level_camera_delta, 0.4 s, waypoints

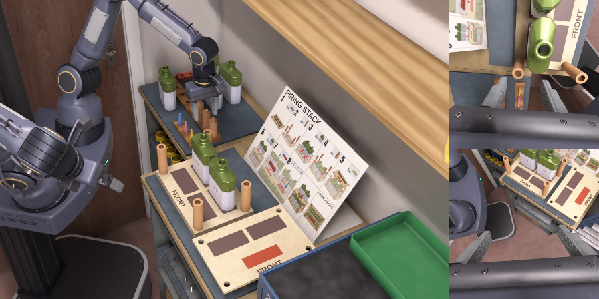R -275 860 847, 21 84 50, 93 0 -38, 110. L -48 1061 1335, 1 100 -1, -89 0 -45, 55. Base. Camera 1300, 1 67 74, 100 -1 0

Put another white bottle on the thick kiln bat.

R500500500500500500500 L507509644501501500504 B500500500
